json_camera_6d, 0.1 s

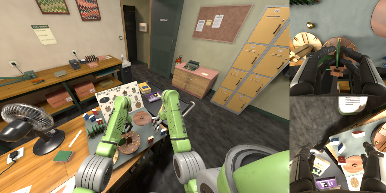R 137 196 684, 0 77 64, -97 15 -18, 126, tips 18 -74 147, 18 74 147, -18 74 147, -18 -74 147. L -141 241 690, -8 80 59, 85 -26 46, 12, tips 19 14 146, 18 -14 147, -18 -14 146, -18 14 147. Base. Head -14 40. Camera 801, 0 -76 -64
{"right": {"position": [0.137, 0.196, 0.684], "rotation": [0.236, 0.625, -0.744, -0.972, 0.151, -0.181], "gripper": 0.126, "thumb": [0.018, -0.074, 0.147], "index": [0.018, 0.074, 0.147], "middle": [-0.018, 0.074, 0.147], "ring": [-0.018, -0.074, 0.147]}, "left": {"position": [-0.141, 0.241, 0.690], "rotation": [-0.521, -0.537, 0.663, 0.850, -0.258, 0.458], "gripper": 0.012, "thumb": [0.019, 0.014, 0.146], "index": [0.018, -0.014, 0.147], "middle": [-0.018, -0.014, 0.146], "ring": [-0.018, 0.014, 0.147]}, "base": [0.000, 0.000, 0.000], "head": [-0.238, 0.698]}

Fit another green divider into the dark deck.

{"right": {"position": [0.137, 0.196, 0.684], "rotation": [0.236, 0.625, -0.744, -0.972, 0.152, -0.181], "gripper": 0.126, "thumb": [0.018, -0.074, 0.147], "index": [0.018, 0.074, 0.147], "middle": [-0.018, 0.074, 0.147], "ring": [-0.018, -0.074, 0.147]}, "left": {"position": [-0.142, 0.237, 0.688], "rotation": [-0.521, -0.537, 0.663, 0.850, -0.258, 0.459], "gripper": 0.012, "thumb": [0.019, 0.014, 0.146], "index": [0.018, -0.013, 0.147], "middle": [-0.018, -0.014, 0.146], "ring": [-0.018, 0.014, 0.147]}, "base": [0.000, 0.000, 0.000], "head": [-0.238, 0.698]}
